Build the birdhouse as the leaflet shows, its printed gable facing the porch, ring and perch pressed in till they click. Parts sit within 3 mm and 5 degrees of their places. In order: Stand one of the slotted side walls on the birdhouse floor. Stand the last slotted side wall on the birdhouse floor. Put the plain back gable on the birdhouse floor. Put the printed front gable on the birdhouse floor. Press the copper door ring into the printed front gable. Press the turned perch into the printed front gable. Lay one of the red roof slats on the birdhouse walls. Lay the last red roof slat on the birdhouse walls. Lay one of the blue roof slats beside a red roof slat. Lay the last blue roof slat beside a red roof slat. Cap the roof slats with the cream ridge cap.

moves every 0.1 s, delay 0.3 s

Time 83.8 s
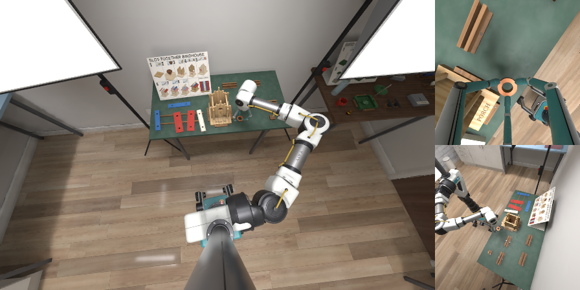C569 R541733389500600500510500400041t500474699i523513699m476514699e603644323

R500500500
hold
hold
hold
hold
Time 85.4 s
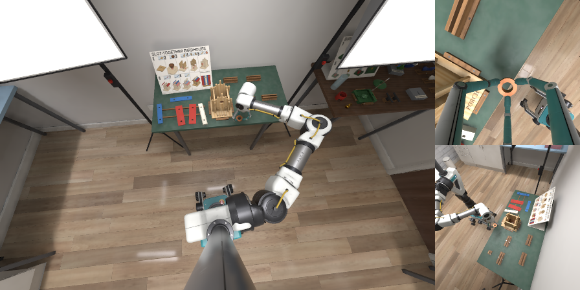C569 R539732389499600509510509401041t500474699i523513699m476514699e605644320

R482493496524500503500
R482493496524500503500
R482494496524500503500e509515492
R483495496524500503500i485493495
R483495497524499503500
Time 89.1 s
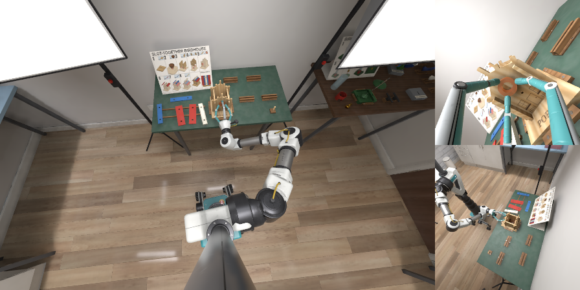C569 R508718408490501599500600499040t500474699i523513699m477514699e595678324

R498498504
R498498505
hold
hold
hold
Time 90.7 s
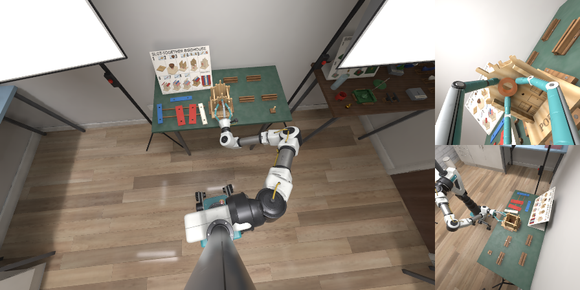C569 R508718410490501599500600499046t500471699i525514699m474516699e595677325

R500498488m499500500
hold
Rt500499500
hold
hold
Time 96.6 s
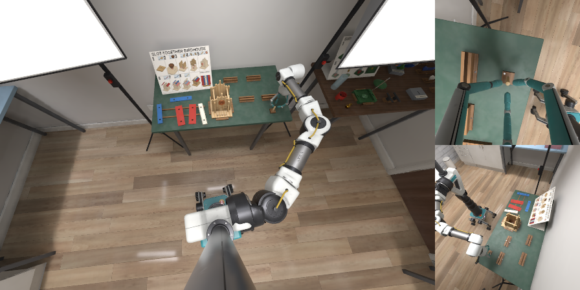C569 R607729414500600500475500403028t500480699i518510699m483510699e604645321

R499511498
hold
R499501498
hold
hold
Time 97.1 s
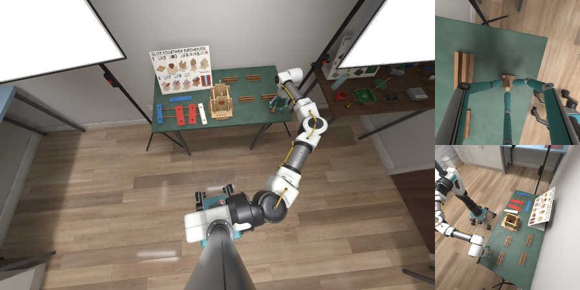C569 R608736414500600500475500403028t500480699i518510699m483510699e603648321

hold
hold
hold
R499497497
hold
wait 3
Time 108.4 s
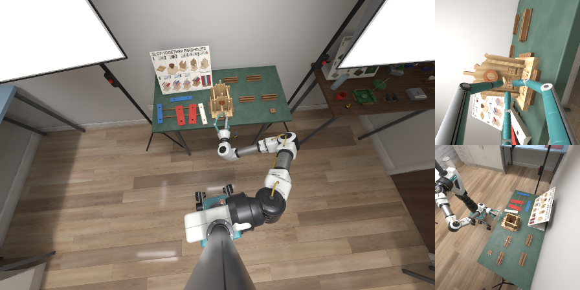C569 R509730392496517599466592483024t500482699i516509699m484509699e595687321

R500493485475500499500
R500494486475500498500
R500494487475500498500
R500494488475500499500
R500495489475500499500
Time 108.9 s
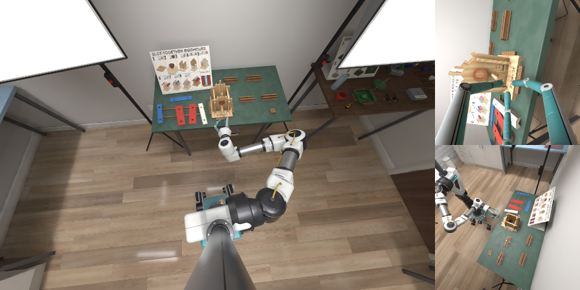C569 R510730383497552585467580450024t500482699i516509699m484509699e601677321

R500495489474500499500e504472503
R500495490474500499500e501471504
R500495491474500499500
R500495491475500499500
R500496491475500499500
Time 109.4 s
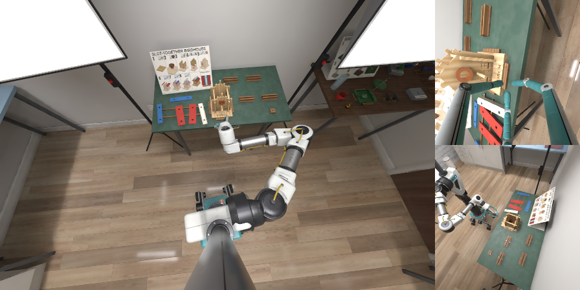C569 R511730377498578562468558425024t500482699i516509699m484509699e602666323

R500496491475500499500
R500497491474500499500
R500496491474500499500
R500497491475500499500
R499497492477500499500
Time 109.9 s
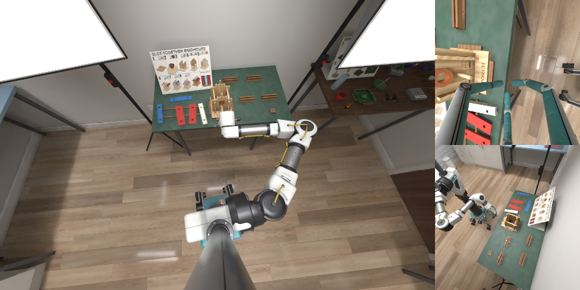C569 R511730373499594535469533411024t500482699i516509699m484509699e600660324

R499498493481500499500
R499498495488500499500
R499498496494500500500
hold
hold
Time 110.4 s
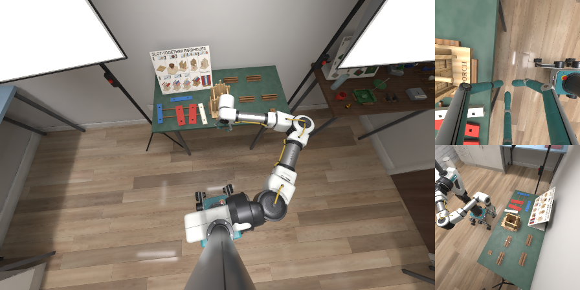C569 R511730368500600503469503405024t500482699i516509699m484509699e595656328

R500499499
hold
B504504500
B512512499
B523522498
B533531498
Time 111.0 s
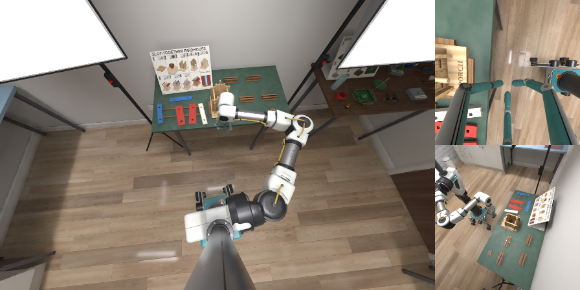C569 R511730367500600500469500405024t500482699i516509699m484509699e594656329

B539538498
B542541498
B542540498
B539536498
B533529498
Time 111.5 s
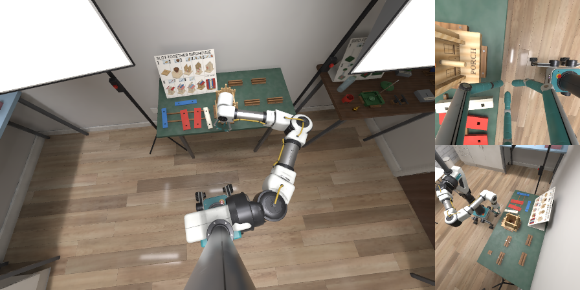C569 R509730367500600500469500405024t500482699i516509699m484509699e590656328

B524520499
B512510500
hold
hold
hold
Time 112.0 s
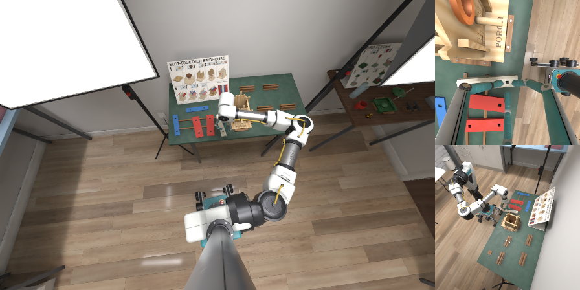C569 R513730367501600500469500405024t500482699i516509699m484509699e598656328

hold
hold
hold
hold
hold
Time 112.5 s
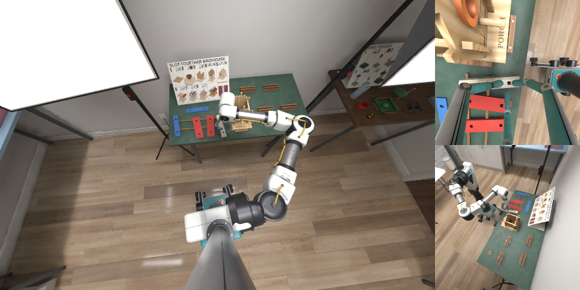C569 R512730367500600500469500405024t500482699i516509699m484509699e595656328

hold
R499499499500501500500t500499500i501500500m499500500
R496500501500505500500t500493500i506503500m494503500
R491500503500510500500t500488500i510506500m489506500
R486501506500515500500t500484500i514508500m486508500
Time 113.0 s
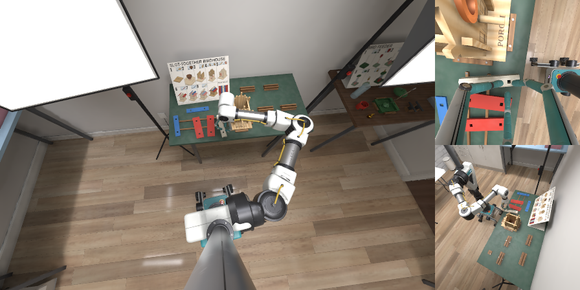C569 R511730367500600500469500405024t500482699i516509699m484509699e594656328

R483502508500520500500t500483500i515509500m485509500
R481503509500522500500t500483500i516509500m485509500
R481503510500524500500
R480503510501524500500t500494500
R480503510501524500500m498501500
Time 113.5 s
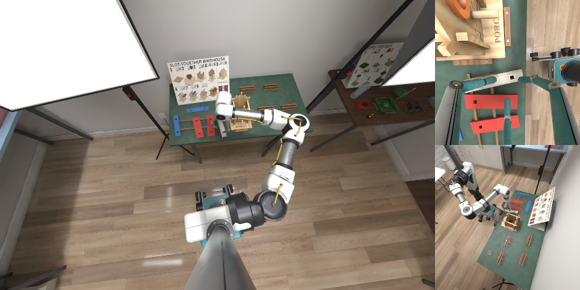C569 R507731370500600500452500412063t500461699i533519699m467519700e591657330

R480503510501524500500
R480503510500524500500e479501508
R481503511500524500500
R480503510500524500500
R480502510501524500500
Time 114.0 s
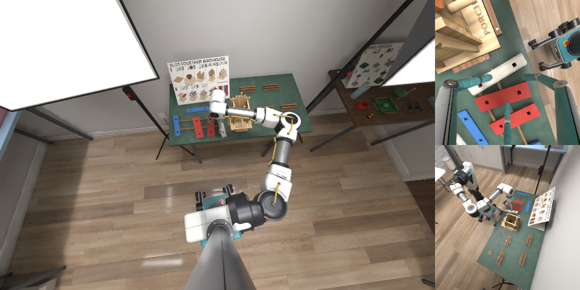C569 R500733374500600500426500433081t500453699i541523699m459523700e583658334

R480503510501524500500
R480503510500524500500
R481503510500524500500
R481503509500523500500
R483504508501521500500
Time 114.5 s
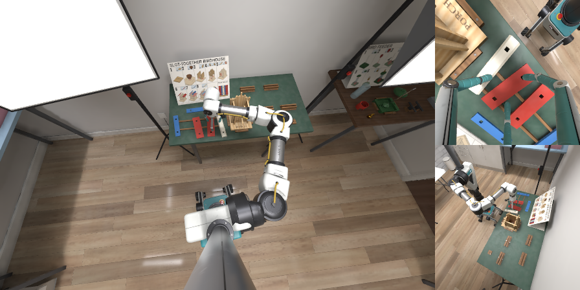C569 R492734379500600500408500462081t500453699i541523699m459523700e574659336

R487506506501516500500
R491507504501511500500
R495506502500506500500
R497503501500503500500
hold
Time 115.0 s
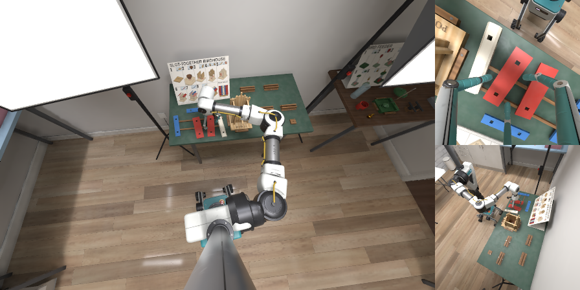C569 R485737383500600500400500490081t500453699i541523699m459523700e566661338

hold
hold
R499507498e499501500
R499516498
R499520498
R499519498500500499500
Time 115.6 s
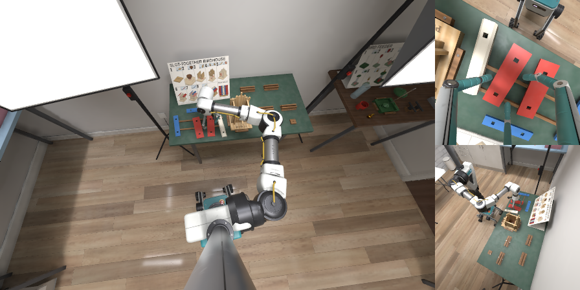C569 R485738383500600500400500494081t500453699i541523699m459523700e565662338

R499513499
R499506499
hold
hold
hold
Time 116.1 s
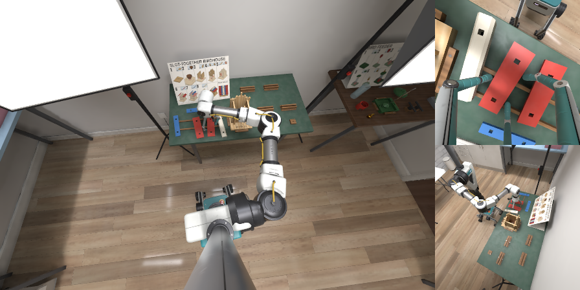C569 R484745383501600499400501494081t500453699i541523699m459523700e564664338

Rt500505500i496498500m504497500
hold
Rt500505500i496498500m504498500
Rt500500501i496498500m505498500
Ri496497500m501500500
Ri496497500m499500500
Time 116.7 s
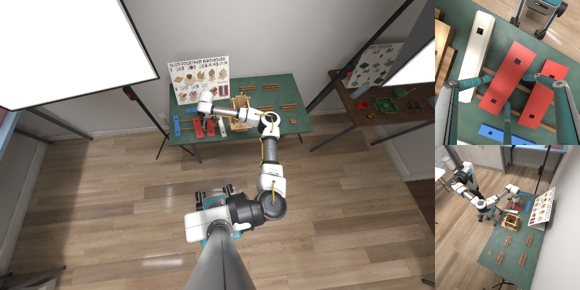C569 R484746383501600500400501494075t500456699i538522699m462522700e564665338

Rt500501499i496497500
Rt500502499i499499500m502498500
Rt500507499i494496499m508495499
Rt500511499i489493498m514492498
Rt500513498i487491497m513492497
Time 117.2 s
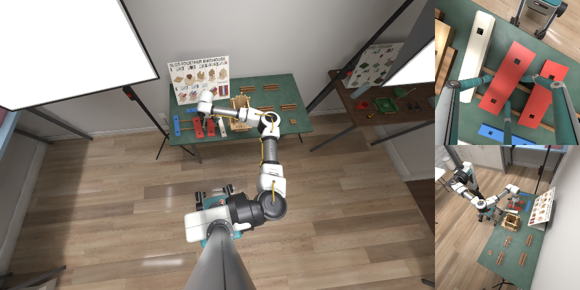C569 R485746383501600500400501494072t500456700i534520700m463522700e564665338

Rt500513498i490490498m508492498
Rt500516497i494489498m504491499
Rt500514498i498489499m501490499
Ri498488499m501489499
hold
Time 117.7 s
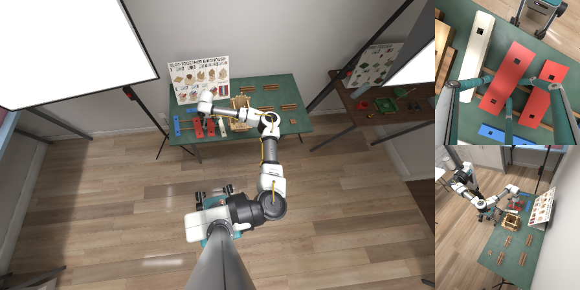C569 R484746383501600500400501494058t500457699i525519698m474519698e564665338

Ri499488498m501489499
hold
R500496499i500488498m500489499
R500485499
R500470499
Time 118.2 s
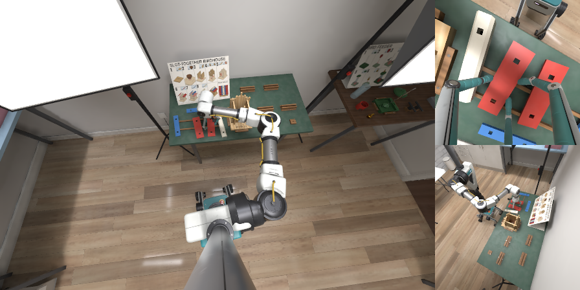C569 R484746383501600500400501494059t500456699i526518698m473518698e564665338

R501453500500500501500
R503441500e508472500
R506434500500500502500e509468500
R510431501500500502500
R516431503499500503500
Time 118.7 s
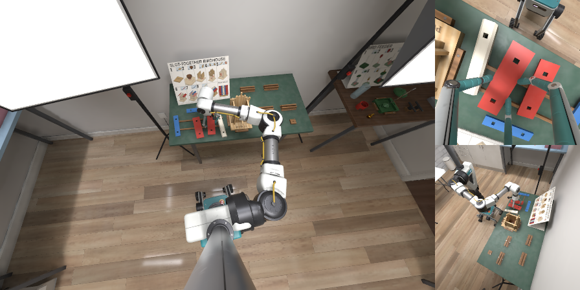C569 R485733384500600500400500494059t500456699i526517698m473518698e566659338

R521433505499500504500
R528436507499499506500
R535440509499499508500
R544447512499499510500e539484486
R551455514499499511500e542488484
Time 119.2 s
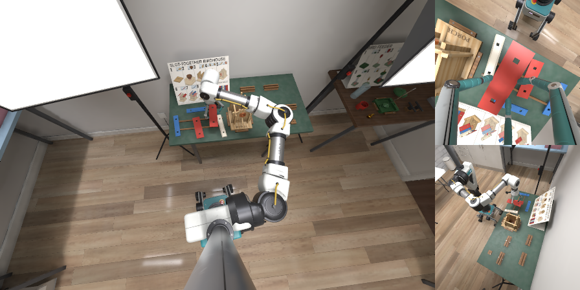C569 R491709385496600500400496494059t500456699i526517698m473518698e570649338

R558465516499499512500e547495480
R563475517499499514500e546502480
R566484518498499514500
R568492519498499515500
R569497519499499515500
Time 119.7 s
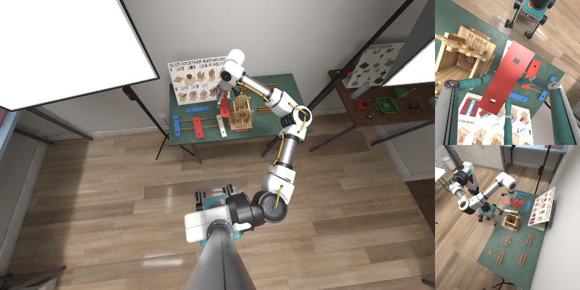C569 R509690391481598498402481493059t500456699i526517698m473518698e586642332

R569500519499499515500
R569502519499498515500e524510483
R568506518499498515500e518507487
R565514518499499514500
R560523516500499513500
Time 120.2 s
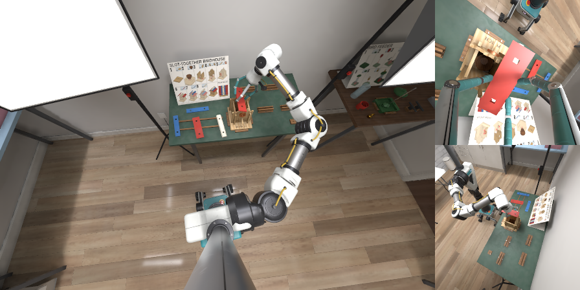C569 R535687399460592496409460492059t500456699i526517698m473517698e602647323

R542535511500500509500
R524543506500500505500
R507541501
R498533499
R496519498
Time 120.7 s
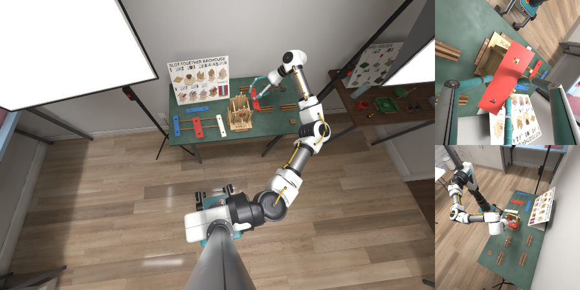C569 R557696405444583494418444491059t500456699i526517698m473517698e607651319

hold
R498502498
hold
hold
hold
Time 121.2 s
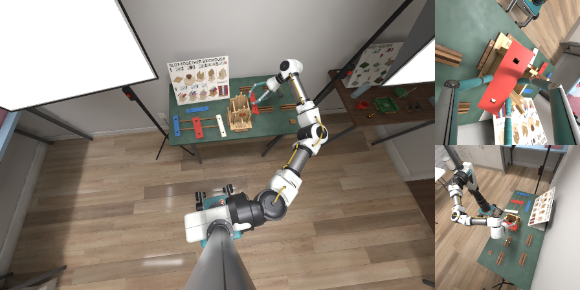C569 R558706406444582494418443491059t500456699i526517698m473517698e608657318

hold
hold
R498498498
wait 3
R495501499
R491504499499500500500
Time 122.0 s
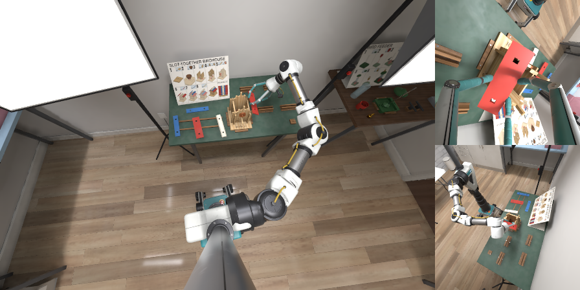C569 R558707406444582494418443491059t500456699i526517698m473517698e608657318

R491505499
hold
hold
hold
hold
hold
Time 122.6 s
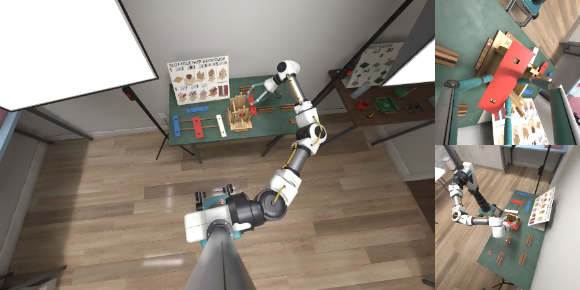C569 R555708406444582493418443492059t500456699i526517698m473517698e607658319

hold
R499499498
R498499498
R497501498
R496502498
R496503498
R496503498
R495503498
R495503498
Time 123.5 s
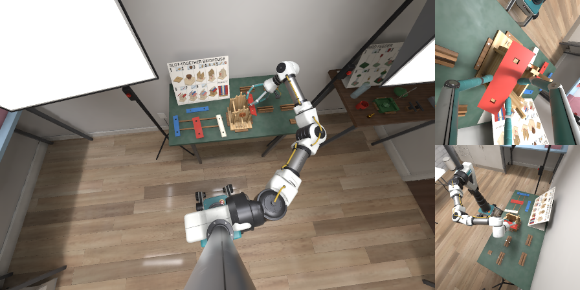C569 R555709406444582493418443492059t500456699i526517698m473517698e607658319

hold
Ri499490499m499491499
hold
R499499498
hold
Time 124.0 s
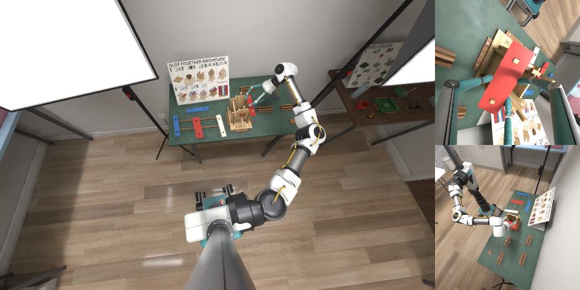C569 R553711406444582493418443492059t500455699i526517698m473517698e607659319

hold
Rt500508499i499495500m500495500
Rt500499500i500499500m501500500
Ri501500500m499500500
Rt500499500i502501500m498501500
Rt500499500i503501500m497501500
Rt500498500i503501500m496501500
Rt500494500i511505500m489505500
Ri512505501m489505501
Rt500498500m489505501
Rt500502500i505502501m491504501
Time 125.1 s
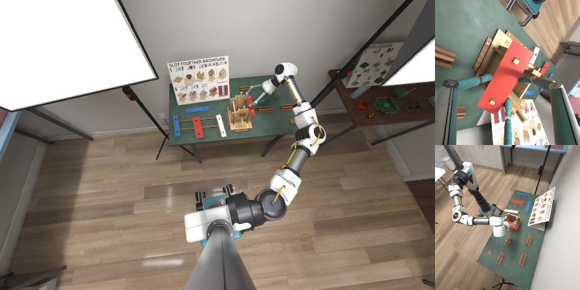C569 R553711406444582493418443492069t500450700i530519698m469519699e607659319

R501492500t500504500m491504501
R505480500t500504500m491504500e496489504
R501466498500500499500t500503500
R487456494500499497500m494504500
R467459488501498494500m498503500
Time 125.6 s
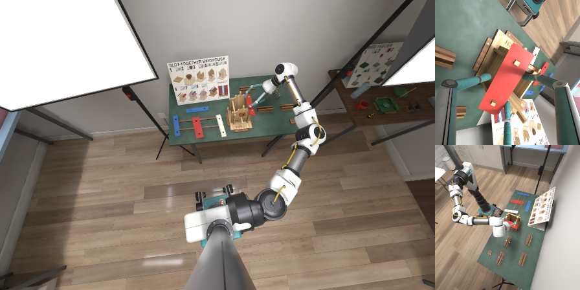C569 R554709406444582493418443492082t500451700i541524700m460523700e607658319

R449469484502498491500m503499500
R437482481502498489500m505498500
R431490479502497488500e482492513
R428495479503497488500e478491515
R428496479503497488500m501499500
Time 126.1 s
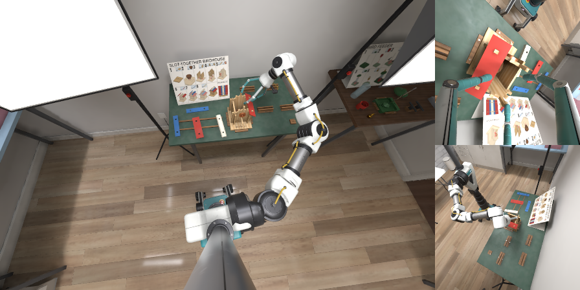C569 R542696402451587493414451490084t500452700i541524700m456525699e605652321

R428497478503497488500
R428498478502497488500
R428499478502497488500e455491523
R428501478502497488500e451489522
R429504479503497488500
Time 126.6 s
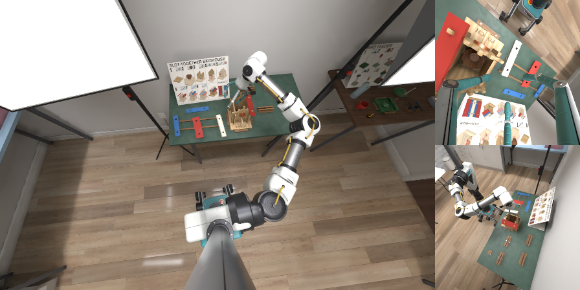C569 R517696395466594495408465485082t500452700i541524700m459524699e597650326

R429509479503497488500
R431515479503497489500
R433521480503498489500e440500514
R437530481503498490500e441504511
R442538482503498491500e445510508
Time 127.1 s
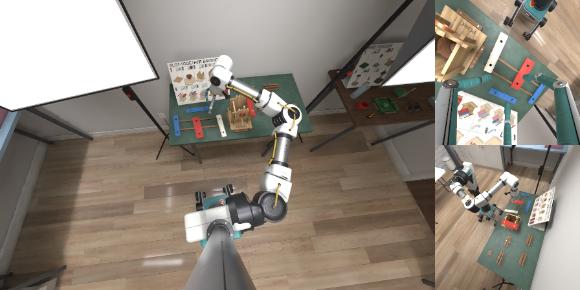C569 R490698387483598496404482480082t500452700i541524700m459524699e577646335

R450548484502498492500e450517505
R460555487502498493500e458523503
R470559490e467527502
R479560493501499497500
R488554495
